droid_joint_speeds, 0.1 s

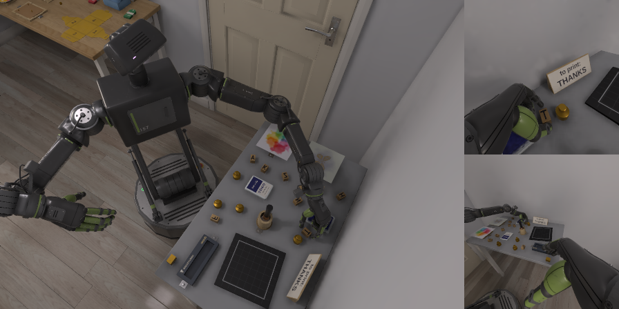R joints 67 56 -16 97 -69 101 -154, 403 -254 294, -32 51 -80, 85 53 0, 96, tips 15 -12 123, 21 106 124, 4 106 125, -13 107 122, -28 104 102. L joints 76 48 -76 59 -98 44 -145, 685 348 30, 13 -41 -90, -95 -30 0, 22, tips 15 -21 125, 15 -73 126, 6 -43 74, -10 -40 66, -21 -39 59. Torso joints 302. Base. Camera 895 -55 1113, -49 23 -84, 44 90 0

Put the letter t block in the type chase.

[0.00, 0.00, 0.00, 0.00, 0.00, 0.00, 0.00, 0.00, 0.000, 0.000, 0.000, 0.000, 0.000, 0.000, 0.000, 0.000, 0.000, 0.000, 0.000, 0.000, 0.000, 0.000, 0.000, -0.01, -0.01, 0.00, 0.00, -0.01, -0.02, 0.01, 0.73, 0.000, 0.000, 0.000, 0.000, 0.000, 0.000, 0.000, 0.000, 0.000, 0.000, 0.000, 0.000, 0.000, 0.000, 0.000, 0.000, 0.000, 0.000, 0.00]
